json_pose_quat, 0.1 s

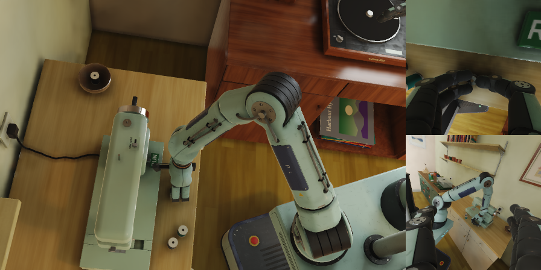R 405 -68 592, -31 92 -21, 91 36 19, 152, tips 0 -92 177, 15 90 178, -15 90 178. L 360 495 9, -17 4 -99, 96 -21 -17, 5, tips 0 16 158, 15 -11 160, -15 -13 160. Camera -8 758 1429, 34 -26 -91, -32 -94 15
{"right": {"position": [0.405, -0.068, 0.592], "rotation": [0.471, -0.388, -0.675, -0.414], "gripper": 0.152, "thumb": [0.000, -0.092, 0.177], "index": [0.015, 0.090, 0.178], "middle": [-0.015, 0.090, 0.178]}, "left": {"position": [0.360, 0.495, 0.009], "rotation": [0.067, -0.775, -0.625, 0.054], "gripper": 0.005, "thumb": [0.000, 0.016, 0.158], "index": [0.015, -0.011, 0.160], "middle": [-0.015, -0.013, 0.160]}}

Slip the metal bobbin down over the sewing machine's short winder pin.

{"left": {"position": [0.360, 0.494, 0.028], "gripper": 0.000, "thumb": [0.000, 0.011, 0.156], "index": [0.015, -0.008, 0.158], "middle": [-0.015, -0.008, 0.158]}}
